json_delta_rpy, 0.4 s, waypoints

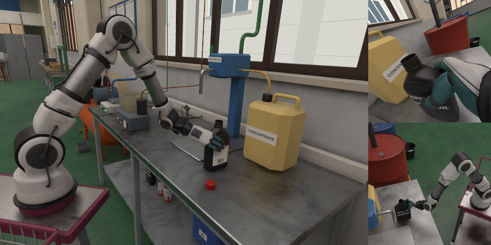R 662 -619 131, 59 -58 -56, -70 -72 0, 52, tips 15 11 124, 21 78 125, 4 78 125, -13 78 121. Camera -250 -627 508, 94 16 -31, 18 -98 3

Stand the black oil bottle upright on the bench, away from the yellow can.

{"arm": {"position": {"x": -37.8, "y": -18.5, "z": 41.7}, "rotation": {"roll": 0.0, "pitch": 0.1, "yaw": -3.4}, "grip": 0.39, "thumb": {"thumb_x": 1.0, "thumb_y": 25.0, "thumb_z": -4.0}, "index": {"index_x": -0.2, "index_y": -13.4, "index_z": -2.0}, "middle": {"middle_x": 0.2, "middle_y": -8.3, "middle_z": -1.4}, "ring": {"ring_x": 0.2, "ring_y": -3.4, "ring_z": -0.6}}}
